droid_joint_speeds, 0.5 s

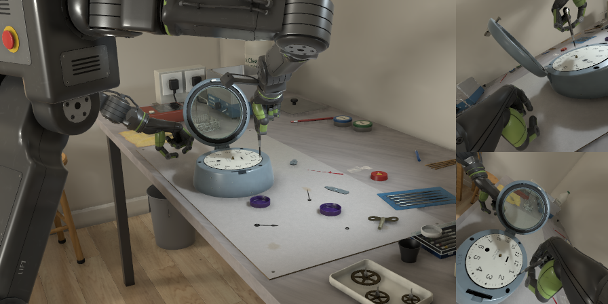R joints 79 64 -107 109 68 -24 11, 460 -215 131, 6 7 -100, 72 69 9, 0, tips 17 36 106, 19 53 108, 7 45 63, -10 43 56, -22 42 51. L joints 49 40 -96 98 -13 -25 92, 449 45 26, 16 -34 -93, -83 47 -31, 3, tips 17 -34 107, 18 -60 107, 6 -43 74, -10 -40 66, -21 -39 59. Torso joints 472. Base. Camera -638 -989 554, 74 59 -33, 61 -79 -4

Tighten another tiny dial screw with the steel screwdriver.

[-0.25, -0.13, 0.43, -0.45, 1.53, -0.53, -2.17, 1.00, 0.000, 0.000, 0.000, 0.000, 0.000, 0.000, 0.000, 0.000, 0.000, 0.000, 0.000, 0.000, 0.000, 0.000, 0.000, 0.00, 0.00, 0.00, 0.00, 0.00, 0.00, 0.00, 0.97, 0.000, 0.000, 0.000, 0.000, 0.000, 0.000, 0.000, 0.000, 0.000, 0.000, 0.000, 0.000, 0.000, 0.000, 0.000, 0.001, 0.000, 0.000, 0.000]
